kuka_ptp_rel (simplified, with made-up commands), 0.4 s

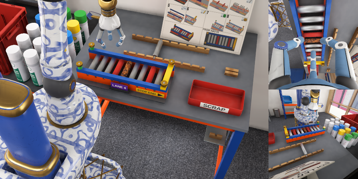R joints -3 7 -9 120 1 54 23, 413 -34 194, -1 -1 -100, 87 -49 -1, 50, tips 0 -38 146, 27 15 146, -26 15 146. Torso joints 538. Base. Camera -529 -518 1077, 61 25 -75, 36 -93 -1

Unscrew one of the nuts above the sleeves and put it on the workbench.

PTP_REL {A1 -4.35, A2 2.11, A3 -0.95, A4 -1.16, A5 0.86, A6 -0.69, A7 32.75}
GRIP(36.1)
SET_thumb({thumb_x 0.0, thumb_y 6.3, thumb_z -0.8})
SET_index({index_x -5.6, index_y -3.3, index_z -1.3})
SET_middle({middle_x 5.3, middle_y -3.3, middle_z -1.5})
